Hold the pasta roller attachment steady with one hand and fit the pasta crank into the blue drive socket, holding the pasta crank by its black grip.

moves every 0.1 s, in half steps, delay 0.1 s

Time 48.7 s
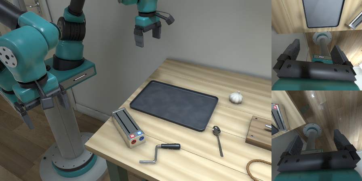C536 R435606369500600500430500429094 L509602476500600500430500428094

hold
R510502501 L496502494
R524506506500496498500 L491506483498502500500
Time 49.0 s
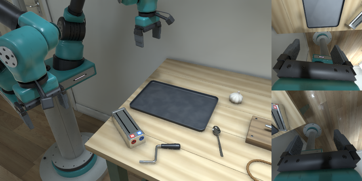C536 R435606369500600500430500429094 L509602476500600500431500428094

R545514511500494498500 L482512469496504498500
R561518516500492496500 L473518460496504496500
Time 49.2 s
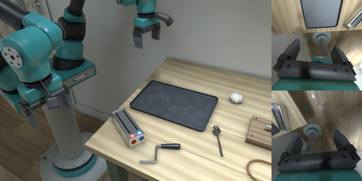C536 R439606370501600500431501427094 L508603474500600499430499429094

R580524521500488496500 L467524448496506496500
R592528522500486494500 L462528438494508496500
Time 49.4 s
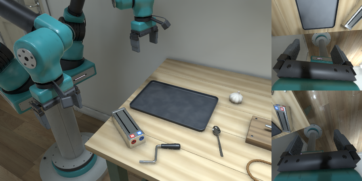C536 R449609372502600500435502424094 L504606467502600497428499431094

R602534525498484494500 L462534432492508497500
R600536524497484492500 L460534434492508495500
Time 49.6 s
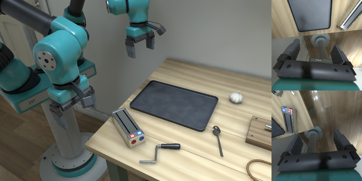C536 R457612374504600500438503422094 L500609462503600495426499432094

R600538526497484492500 L460536436492508495500
R596540524497482492460 L462538436492508495500
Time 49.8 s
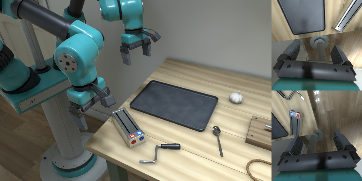C536 R468616377507600499443503418094 L496613455505600492424499435094

R598544524497480492460 L464544436492508495500
R596546522497480492460 L462546438490510495500
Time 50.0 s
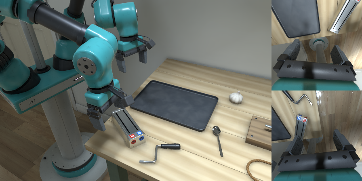C536 R479621380509600499449504414088 L492617448507599489422498437094

R596552524497480492463 L464548442490512495500
R592556522495480490500 L466552444490512493500
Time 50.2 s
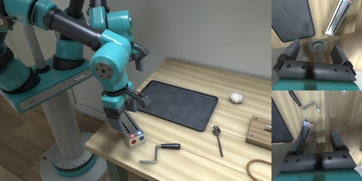C536 R492628383512599499458504409065 L487624440509598484419498441094

R583560519495478490500 L471556448489510491500
R581566519493474490500 L473560452489510491500
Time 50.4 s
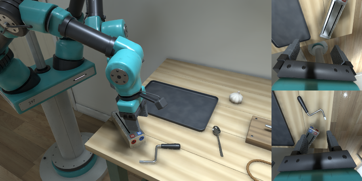C536 R499632384515599498463504407052 L484628435511598481417498444094

R573570517493474490500 L477560457489512491500
R557564512493478490500 L482556469490510493500
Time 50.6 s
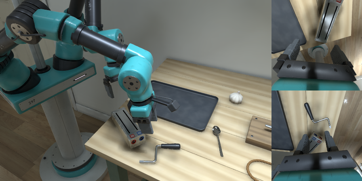C536 R508640386518598498473503404046 L481635430513596477415499447094

R541554507495482490500 L487548479492508495500
R526544504495484492500 L491538485494508494500
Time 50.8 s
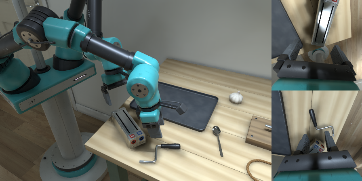C536 R513647388521598497481502402046 L479640427515595474413500450094

R516534503496488494500 L495528490494506496500
R510522501498494496500 L498518496
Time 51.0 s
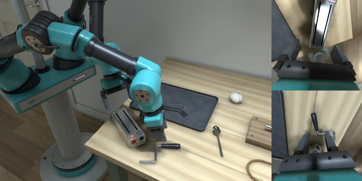C536 R516651388524597497486501401046 L478644425516594471412500453094

R504512500500496498500 L500510498498502500500
hold
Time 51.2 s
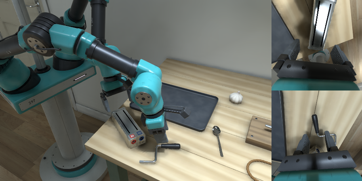C536 R517653388525597497488500401046 L478646425516594470412500453094

L500500500
hold
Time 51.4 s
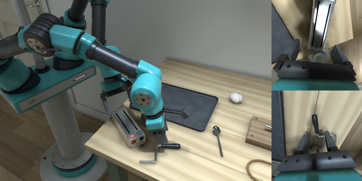C536 R516653388525597497489500401046 L478646425516594470411500454094

hold
R504508500 L500508498
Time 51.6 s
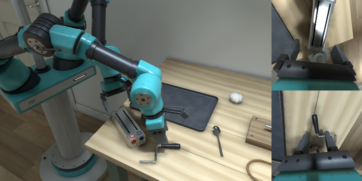C536 R516653388525597497489500401046 L478646425516594470411500454094

R508522499 L500522496
R510538499 L502536494
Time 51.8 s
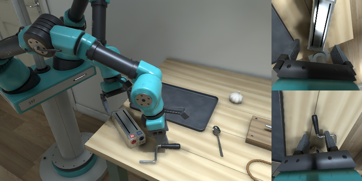C536 R517655388525597497489500401046 L478647424516594470411500454094

R510546499 L501546492498500498500
R510546499 L501546492
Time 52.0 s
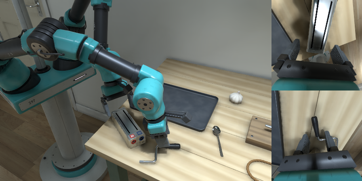C536 R518659388525597497489500401046 L478652424516594470411500454094

R508534499500502498460 L500536494498500500460
R504524500500502500460 L502524496500500502460
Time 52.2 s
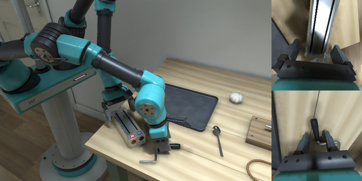C536 R519664388526597497489500401046 L478657423516594469411500453094

R502514500500500500460 L502516498500500500460
R502506500500500500467 L500506498500500500460
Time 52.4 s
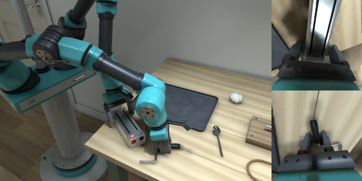C536 R519666388525597497488500401028 L478659422516594469412500453077

R500502500 L500502500500500500460
L500500500500500500460
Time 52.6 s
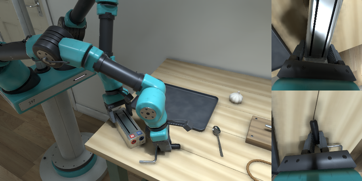C536 R519666388526597497488500401017 L478660422516594469412500453065

L500500500500500500490
L500500500500500500490
L500500500500500500490
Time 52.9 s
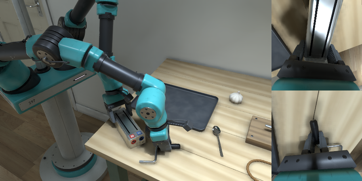C536 R519667388526597497488500401017 L478660422516594469412500453065

hold
hold
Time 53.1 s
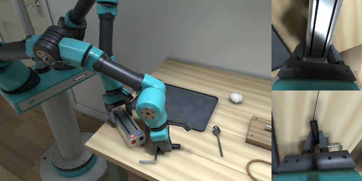C536 R519666388526597497488500401017 L478660422516594469412500453065

R502490500500502500500
R502478498502506498500
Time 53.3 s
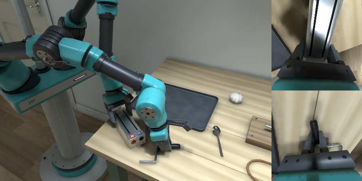C536 R519666388525597497488500401017 L478660422516594469412500453065

R506470494504514498500
R509468491506522498500
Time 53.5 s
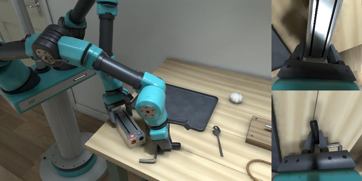C536 R520664388526596497485502401017 L478660422516594469412500453065

R511472491508528495500
R511478487508532495500
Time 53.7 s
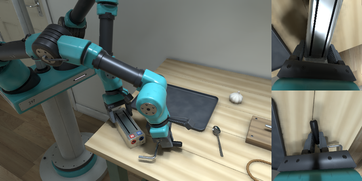C536 R521660387527596497475504403017 L478660422516594469412500453065

R511482485508532495500
R511484487508532495500
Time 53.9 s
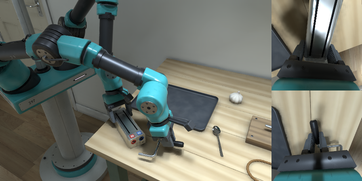C536 R522658385528596497463508407017 L478660422516594469412500453065

R509488487508532495500
R507492488510532495500
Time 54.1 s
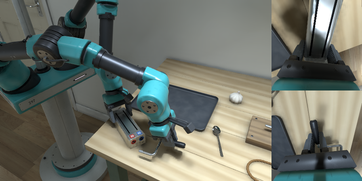C536 R523657384530595496453511413017 L478660422516594469412500453065

R507494488510532495500
R505494488510532495500
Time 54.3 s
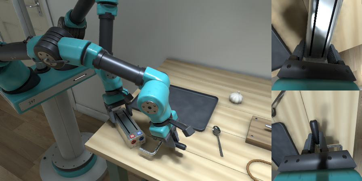C536 R524656382531595496442515420017 L478660422516594469412500453065

R503494488510532495500
R503496488510532493500
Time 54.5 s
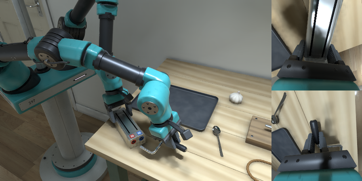C536 R525655381532595496433519428017 L478660422516594469412500453065

R501498490510532493500
R499498490510530495500
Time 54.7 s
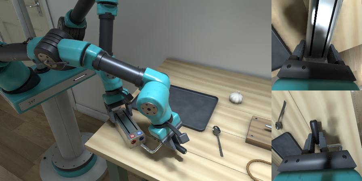C536 R525655380534594495426524437017 L478660422516594469412500453065

R497500492510526497500
R496502494508520497500
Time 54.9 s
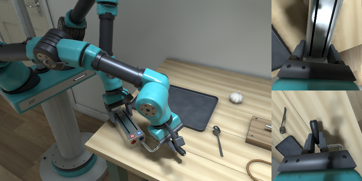C536 R525655379535594495420527447017 L478660422516594469412500453065

R496502498506514498500
R498500500504510498500
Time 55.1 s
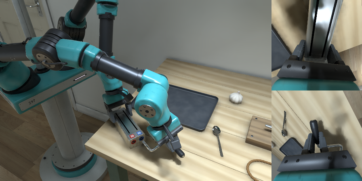C536 R524655378536593495416530454017 L478660422516594469412500453065

hold
hold
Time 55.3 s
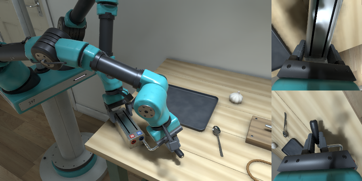C536 R524655378536593495415531457017 L478660422516594469412500453065

hold
R496500502
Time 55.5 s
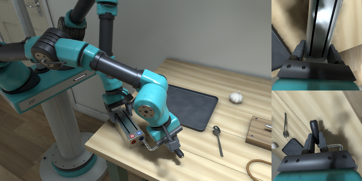C536 R524655378536593495415531457017 L478660422516594469412500453065

R494500504
R496498506
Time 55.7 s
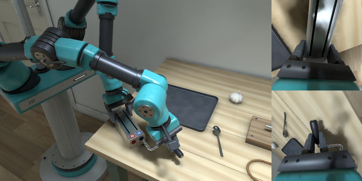C536 R524655379536593495415530456017 L478660422516594469412500453065

R496498506502500498500
R496498506
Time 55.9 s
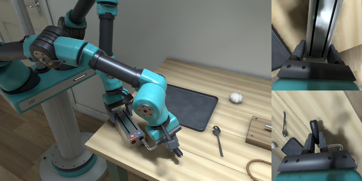C536 R523655380537593495416531457017 L478660422516594469411500453065

R494500504500500500500
R496502506
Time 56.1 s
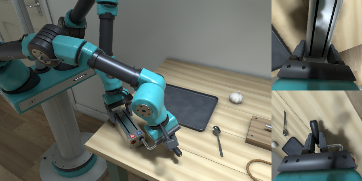C536 R523655380537593495416531457017 L478660422516594469411500453065

R496500506
R497498508
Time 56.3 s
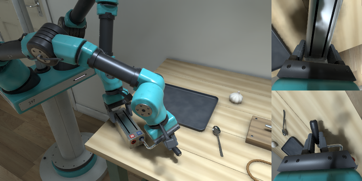C536 R523655381537593495416531457017 L478660422516594469412500453065

R496498506
R496500506
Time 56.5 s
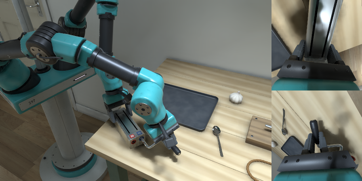C536 R522655382537593495416531457017 L478660422516594469412500453065

R496500506
hold
